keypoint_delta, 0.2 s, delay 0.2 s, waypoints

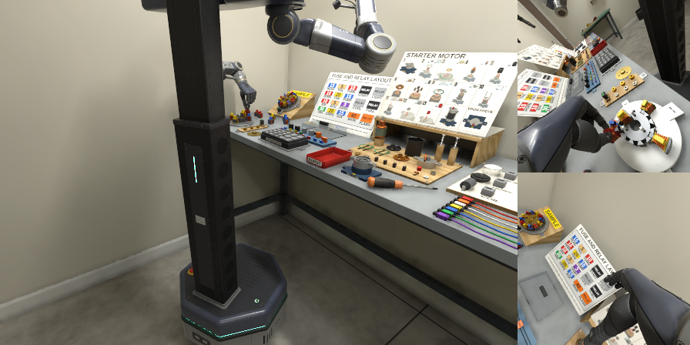R 414 30 1289, 0 100 0, 50 0 87, 96, tips 15 -12 123, 21 106 124, 4 106 125, -13 107 122, -28 104 102. L -69 322 1643, 4 100 -5, -62 6 79, 0, tips 15 -37 125, 16 -56 126, 7 -45 62, -10 -43 55, -22 -42 51. Base. Camera 1267, 0 40 91, 100 1 0

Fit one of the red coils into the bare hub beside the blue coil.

R499500500501500500501499500 L501504499499500501499500501t501491497i501509497m500500500r500500500l501501501 B500500500
